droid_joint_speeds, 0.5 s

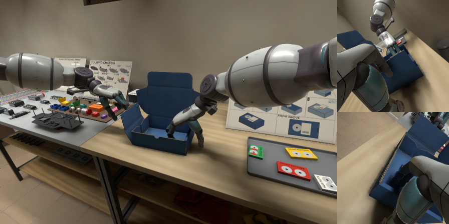R joints 90 41 -106 92 109 -46 -57, 635 -99 877, 1 -8 -100, -7 99 -8, 100, tips 22 -2 153, 30 118 154, 6 118 154. L joints 77 60 -87 90 142 -49 -88, 637 219 949, 4 -38 -92, -8 92 -38, 43, tips 22 -14 153, 22 -101 154, 9 -54 93. Torso joints 549. Base. Camera 116 -264 1279, 82 38 -43, 40 -92 -4

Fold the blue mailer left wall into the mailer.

[0.00, 0.00, 0.00, 0.00, 0.00, 0.00, 0.00, 0.19, 0.000, 0.000, 0.000, 0.000, 0.000, 0.000, -0.001, 0.001, 0.002, 0.21, -0.18, -0.21, 0.11, -0.32, 0.20, 0.43, 0.66, -0.002, -0.003, 0.000, 0.000, 0.001, 0.000, 0.000, 0.000, 0.003, -0.001, 0.000, 0.000, 0.000]
